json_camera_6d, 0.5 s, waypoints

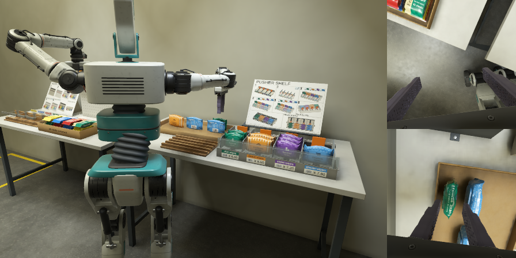R 183 -121 1712, -2 96 29, -45 25 -86, 46. L -652 -220 1472, -2 95 30, 100 -1 8, 128. Base. Camera 531, 2 -95 -30
{"right": {"position": [0.183, -0.121, 1.712], "rotation": [0.895, 0.141, -0.423, -0.445, 0.250, -0.860], "gripper": 0.046}, "left": {"position": [-0.652, -0.220, 1.472], "rotation": [-0.076, -0.300, 0.951, 0.997, -0.008, 0.077], "gripper": 0.128}, "base": [0.000, 0.000, 0.000]}

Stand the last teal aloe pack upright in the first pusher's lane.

{"right": {"position": [0.180, -0.051, 1.736], "rotation": [0.900, 0.142, -0.411, -0.435, 0.263, -0.861], "gripper": 0.046}, "left": {"position": [-0.652, -0.220, 1.471], "rotation": [-0.076, -0.300, 0.951, 0.997, -0.008, 0.077], "gripper": 0.128}, "base": [0.000, 0.000, 0.000]}
